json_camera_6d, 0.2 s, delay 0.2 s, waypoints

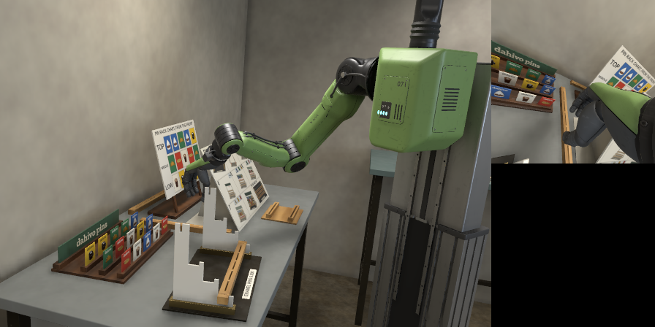R -147 96 1296, -5 95 30, -77 -23 59, 40, tips 15 20 124, 21 75 125, 4 75 126, -13 76 121. Base. Camera 552, 7 -97 -23
{"arm": {"position": [-0.147, 0.096, 1.296], "rotation": [-0.635, 0.201, -0.746, -0.771, -0.229, 0.595], "gripper": 0.040, "thumb": [0.015, 0.020, 0.124], "index": [0.021, 0.075, 0.125], "middle": [0.004, 0.075, 0.126], "ring": [-0.013, 0.076, 0.121]}, "base": [0.000, 0.000, 0.000]}

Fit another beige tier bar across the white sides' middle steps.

{"arm": {"position": [-0.147, 0.095, 1.297], "rotation": [-0.636, 0.208, -0.744, -0.771, -0.228, 0.595], "gripper": 0.040, "thumb": [0.015, 0.019, 0.124], "index": [0.021, 0.075, 0.125], "middle": [0.004, 0.076, 0.126], "ring": [-0.013, 0.076, 0.121]}, "base": [0.038, -0.001, -0.032]}
